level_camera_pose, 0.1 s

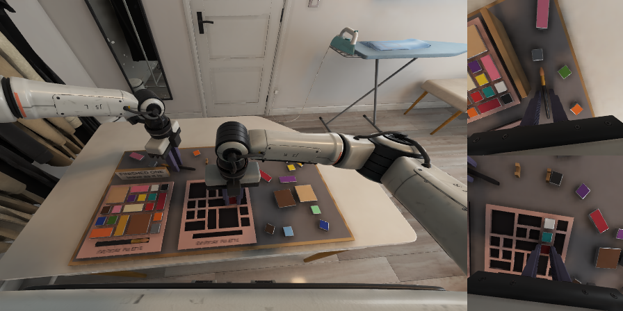R -3 468 209, 0 100 0, 100 0 8, 24. L -214 476 352, 0 100 0, 16 0 99, 22. Base. Head 0 50. Camera 1304, 0 77 64, 100 0 0
R499617302500600500600500508024 L446619338500600500516500599022 B500500500 E500500

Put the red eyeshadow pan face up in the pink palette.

R499617302500600500600500508039 L446619338500600500516500599007
